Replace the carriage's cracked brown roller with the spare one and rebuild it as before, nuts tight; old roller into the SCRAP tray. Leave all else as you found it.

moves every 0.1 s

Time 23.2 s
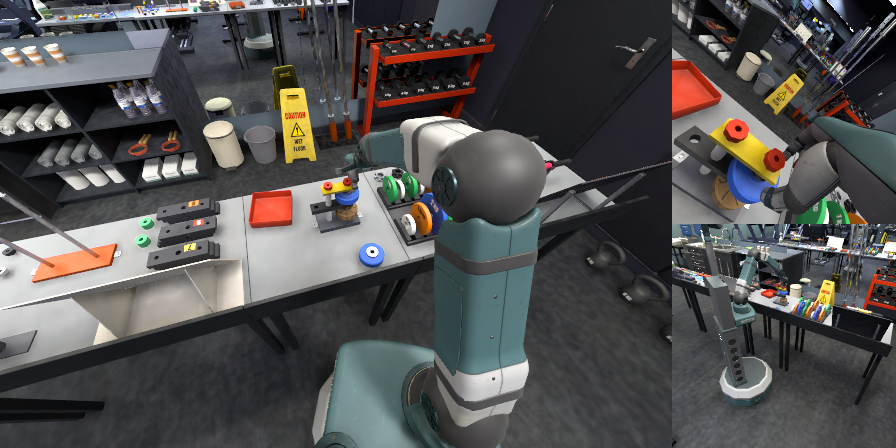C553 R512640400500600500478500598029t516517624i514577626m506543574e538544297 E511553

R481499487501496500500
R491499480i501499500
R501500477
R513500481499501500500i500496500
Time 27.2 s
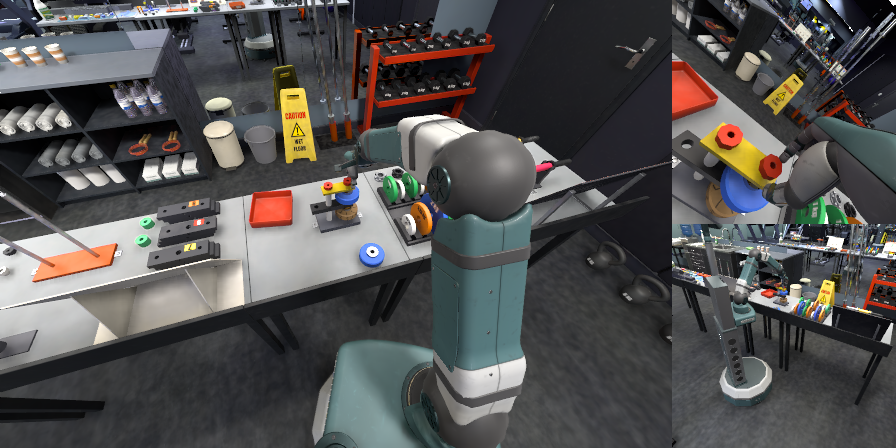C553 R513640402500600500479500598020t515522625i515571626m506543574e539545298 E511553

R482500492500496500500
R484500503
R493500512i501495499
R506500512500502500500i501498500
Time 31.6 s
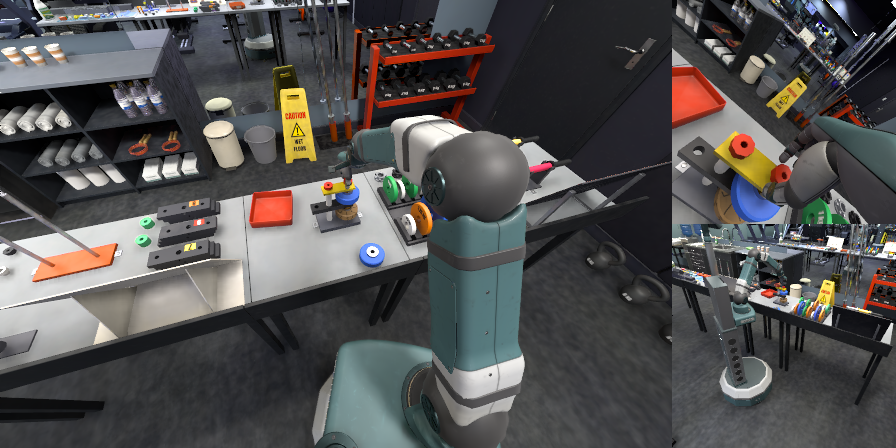C553 R508640402500600500476500597020t515523625i515571625m506543574e537546300 E511553

R516500507500503500500
R511500499
R500500494501500500500
R495500494501499500500t499503499
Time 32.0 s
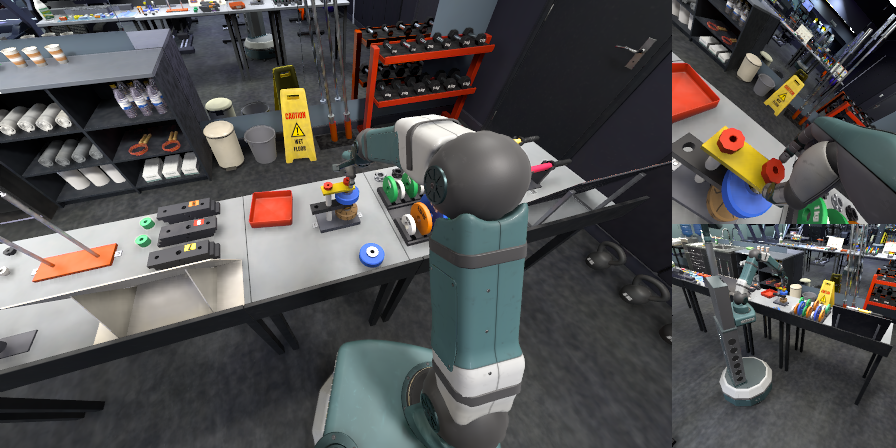C553 R511640403500600500478500598020t515522625i515571625m506543574e538546299 E511553

Rt500501500
hold
Rt500499500
Rt500505500i500495500
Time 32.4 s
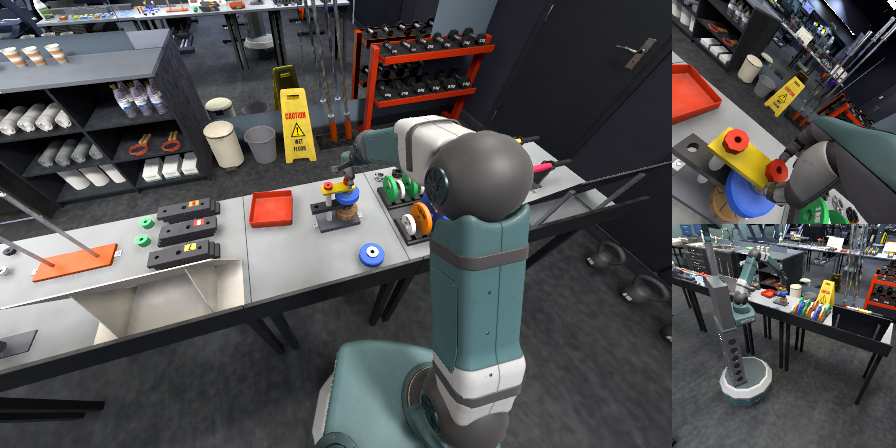C553 R510640402500600500478500597019t515523624i515571625m506543574e538545299 E511553

hold
R500501500t500505500i500495500
Rt500501500i500499500
Rt500505499i500495499m500500499
Rt500509498i501491498m500500497
Rt501510497i502490497
R500500500m500500497
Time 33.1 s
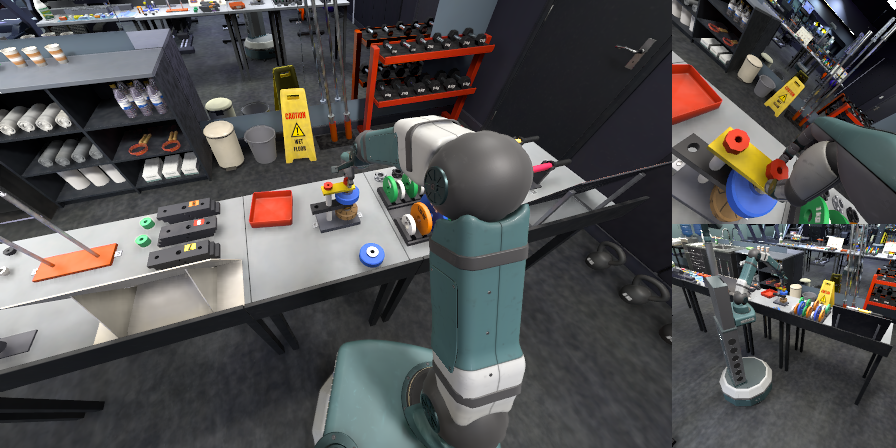C553 R510640402500600500478500597013t515527624i515566625m506543572e538545299 E511553

R500498500t501511497i501489497m500500497
R500495500m500500497
Rm500500497
R500496500500500500500
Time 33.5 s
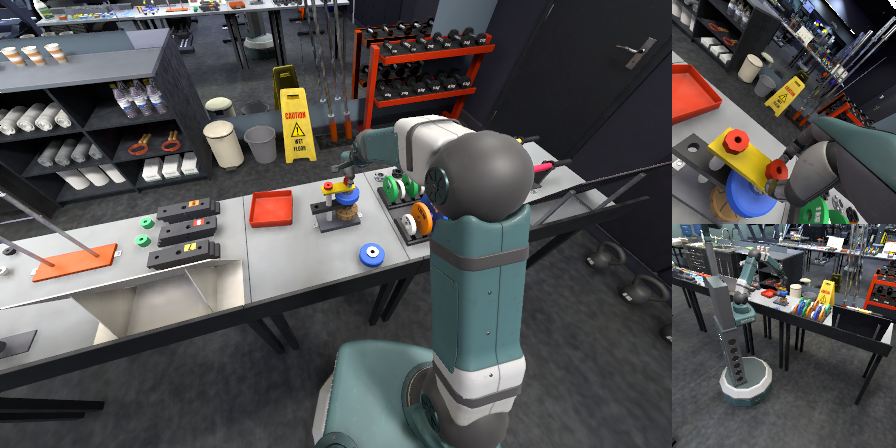C553 R510640402500600500478500597013t515527624i515566625m506544568e538545298 E511553

Rm500500497
hold
Rt500508498i501492498
R500498500t500503500i500497500m500500501
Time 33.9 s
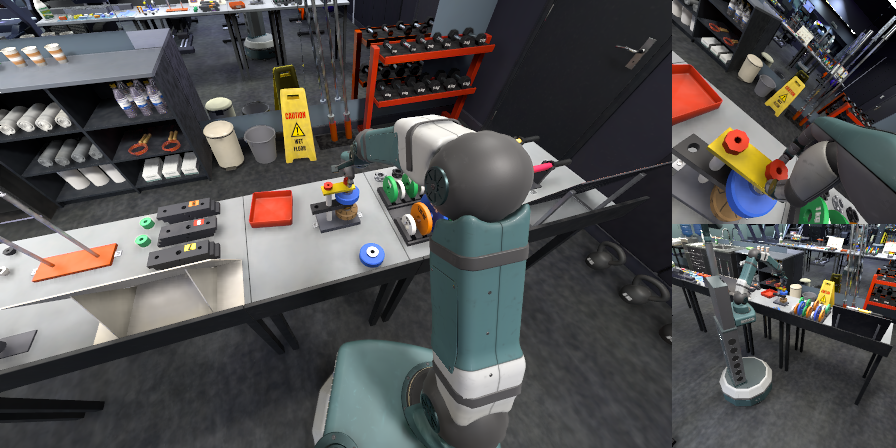C553 R510640402500600500478500597013t515527624i515566625m506544565e538545299 E511553

R500499500t500499500i500501500m500500502
Rt500497500i500503500
R501500499i500503500
R505501500500501500500
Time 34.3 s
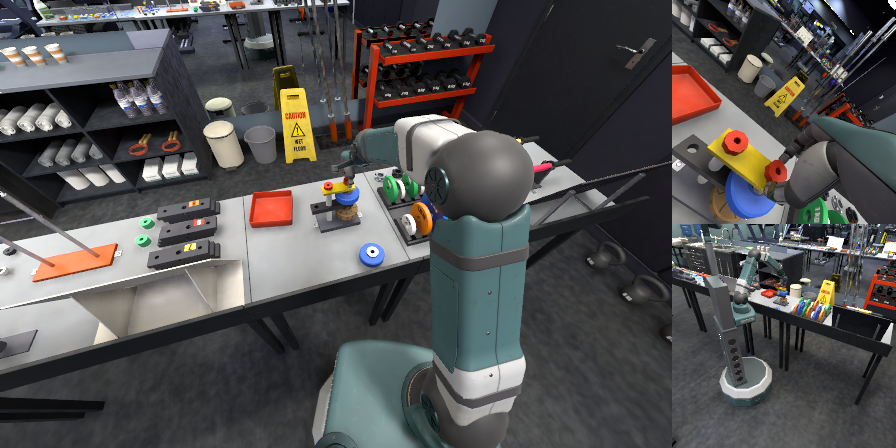C553 R510639402500600500478500597018t515524624i515569625m506543567e538545299 E511553

R509501501t500499500m500500502
R508501498500501500500i500501500m500501503
R504500494m500501504
R492500492500499500500
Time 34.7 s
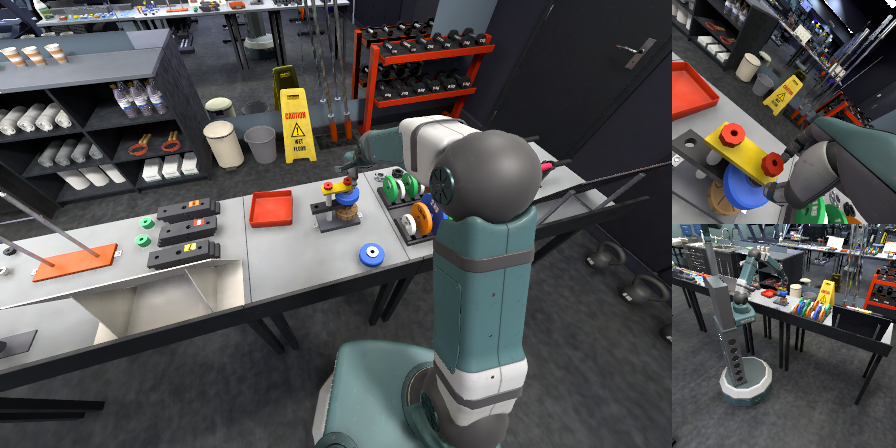C553 R513639401500600501479499598020t515523624i515572626m506544571e539545298 E511553

R483500494499497500500m500500502
R484500503499497500500m500500502
R491500511i501496499
R506500512500501500500m500500502
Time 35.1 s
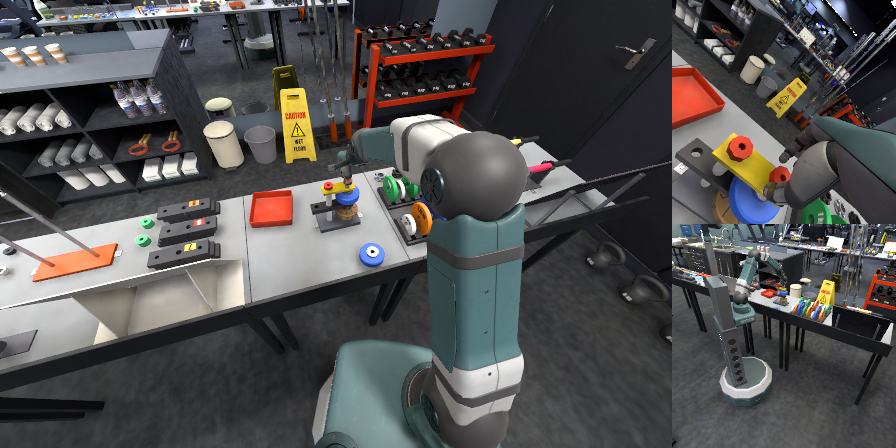C553 R508639403500600500476500597021t515522625i515571625m507544573e537546299 E511553

R517500507500503500500
R517500497501503500500i500501500
R508500489
R493499487500498500500
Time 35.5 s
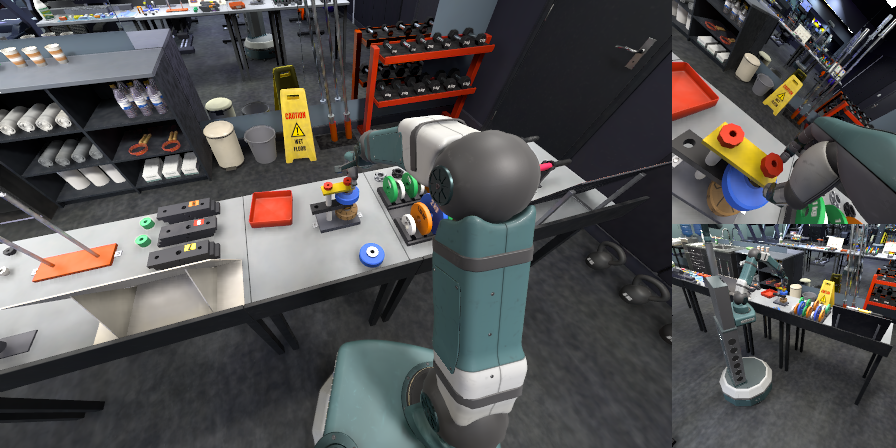C553 R512639401500600500479500598020t515522625i515572625m507544574e539545298 E511553

R482500492500497500500
R484501503499497500500i500497500
R493500512i501495500
R506500512500502500500
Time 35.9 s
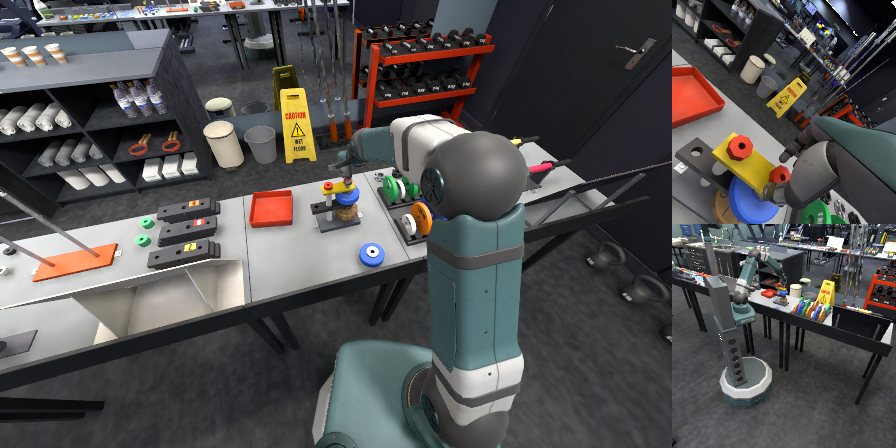C553 R508639403500600500476501597021t515521625i515571625m507544574e537546299 E511553

R516500507500503500500i500499500
R516499497501503500500
R509500489i500501500
R494500487500498500500
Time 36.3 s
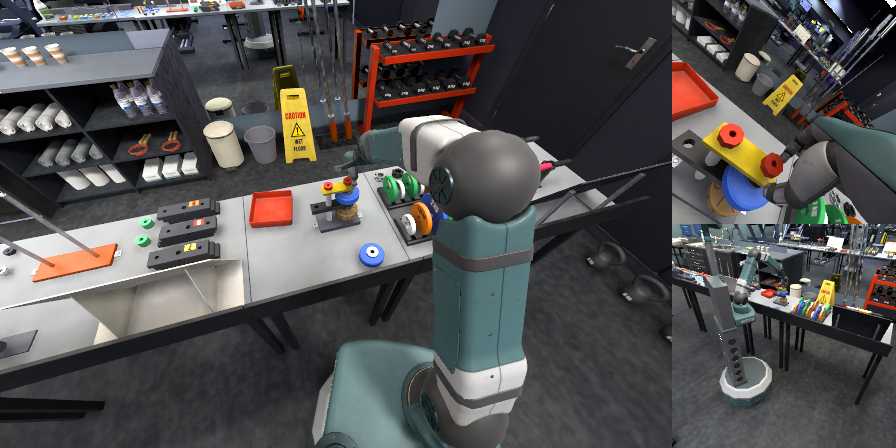C553 R512639401500600500479499598020t515522625i515572625m507544574e539545298 E511553

R482500492500496500500
R483500503i500497500
R492500512i500495500
R506500512499502500500i500498500
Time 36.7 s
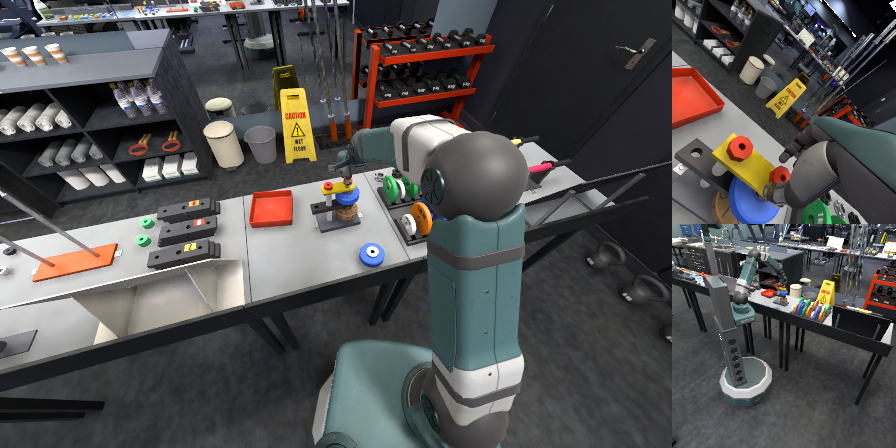C553 R508639403500600500476500597021t515521625i515571626m507544574e537546299 E511553

R516500507500503500500
R511500500
R500500494500499500500
R495500494
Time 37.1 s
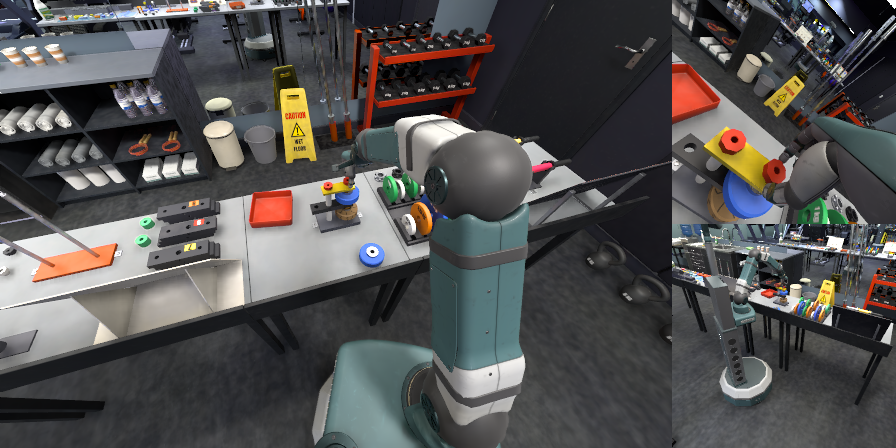C553 R510640402500600500478500597020t515522625i515571626m507544574e538546299 E511553

hold
hold
hold
R504499501500501500500
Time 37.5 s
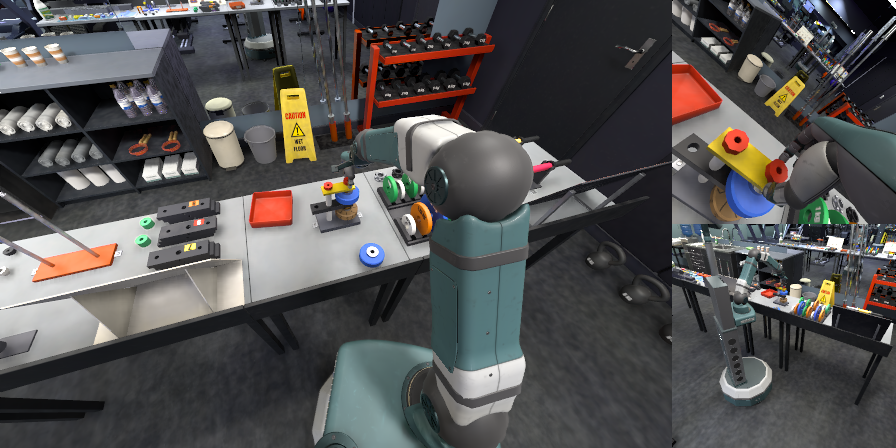C553 R510640402500600500478500597020t515523624i515571626m507544574e538545299 E511553

R508499501
R509499498500501500500
R504500494
R492500492500499500500
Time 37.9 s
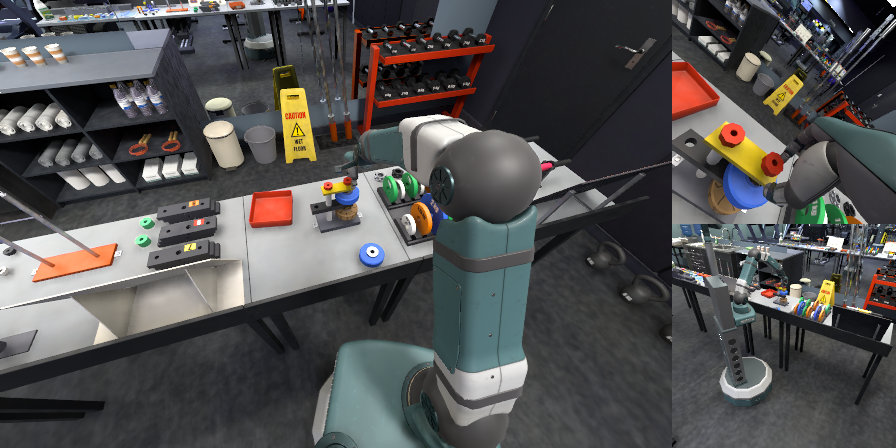C553 R512639401500600500479500598020t515523624i515572626m507544574e539545298 E511553

R483500495500497500500
R483500503500497500500
R491500511
R506500512500502500500
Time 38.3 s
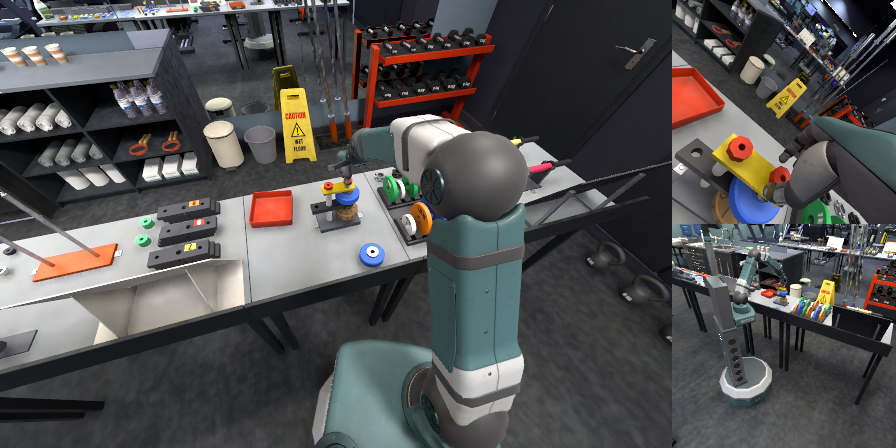C553 R508639403500600500476500597021t515521625i515571626m507544574e537546299 E511553

R517500507500503500500
R517500497500503500500
R509500489500501500500
R493499487500498500500
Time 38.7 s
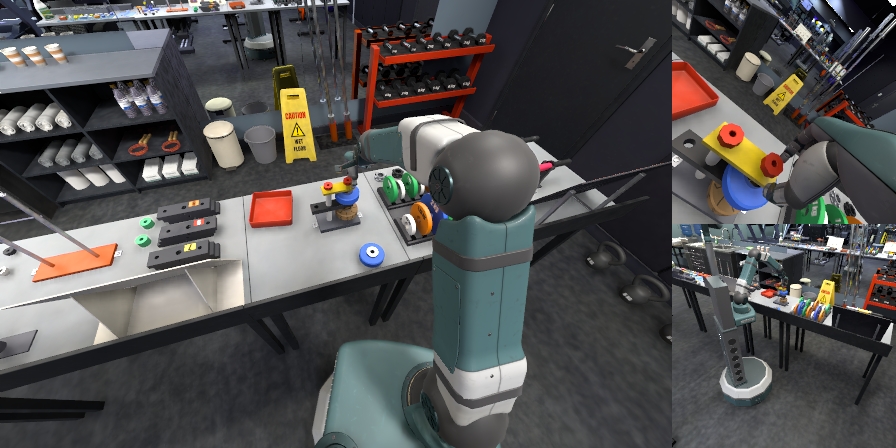C553 R512639401500600500479500598020t515522625i515572626m507544574e539545298 E511553

R482499492500496500500
R484501503
R493500512i501496499
R506500512500502500500
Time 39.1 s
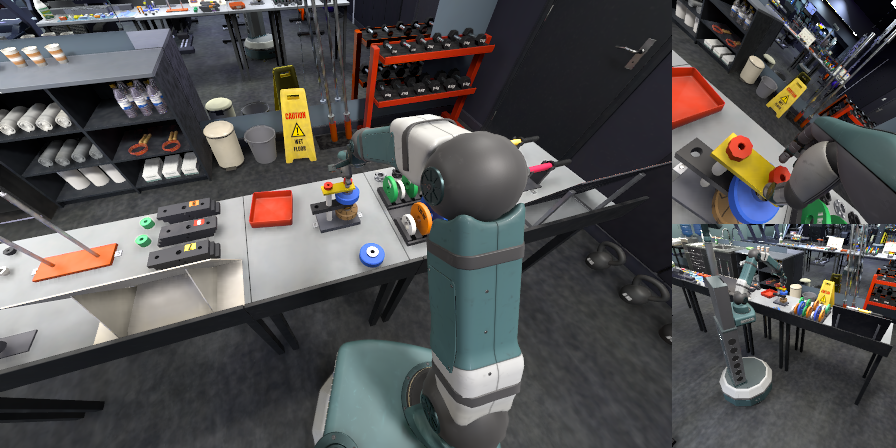C553 R508639403500600500476500597021t516521625i515571625m507544574e537546299 E511553

R516500507500503500500
R516500497501503500500
R509500489i500501500
R494499487500498500500
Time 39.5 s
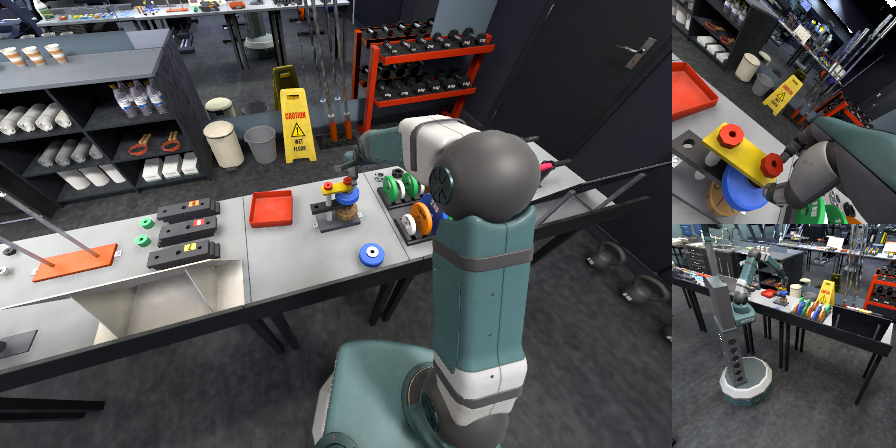C553 R512639401500600501479499598020t515522625i515572625m507544574e539545298 E511553

R483500492500496500500
R483501503i500497500
R491500511
R506500512499502500500
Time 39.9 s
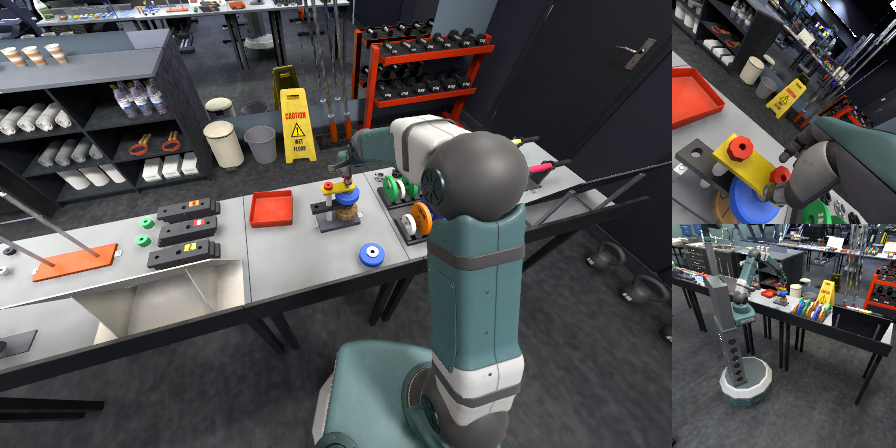C553 R508639403500600500476500597021t515522625i515571625m507544574e537546299 E511553

R516500508500503500500
R511499500
R500499493500500500500
R495500494500499500500t499503499
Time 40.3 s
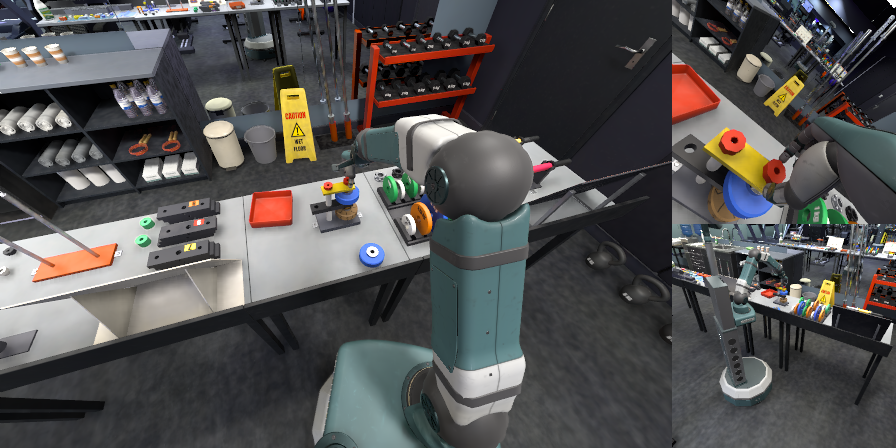C553 R510639402500600500478500598020t515522624i515571625m507544574e538545299 E511553

R498500497t500501500
hold
Rt500499500
hold
R504500501
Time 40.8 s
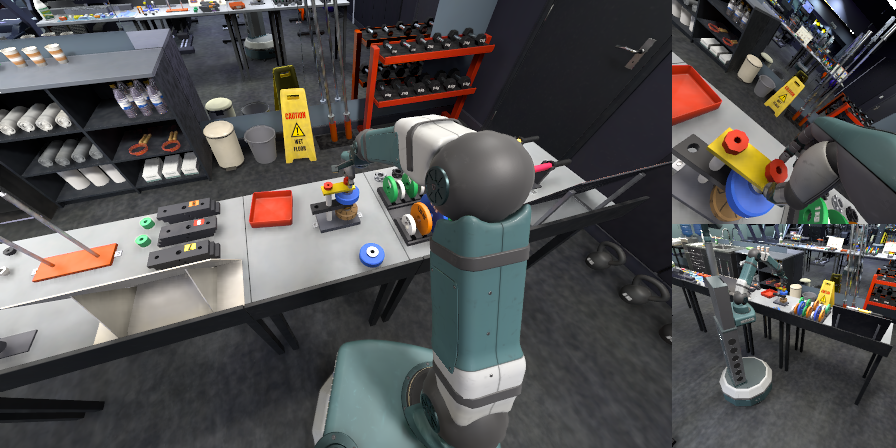C553 R510639402500600500478500597020t515523624i515571625m507544574e538545299 E511553

R508500501500501500500
R508499498
R504499494
R493500493500499500500
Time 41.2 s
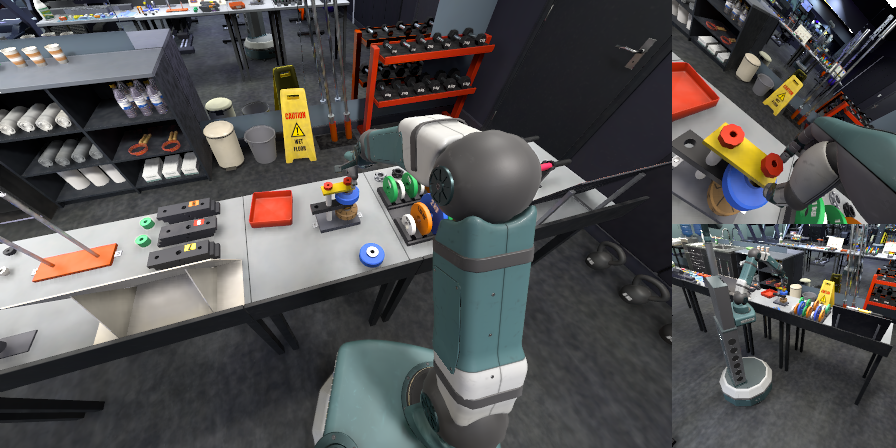C553 R513639401500600500479500598020t515522624i515571625m507544574e539544298 E511553

R483500495500497500500
R483500503
R491500511
R506500512500501500500
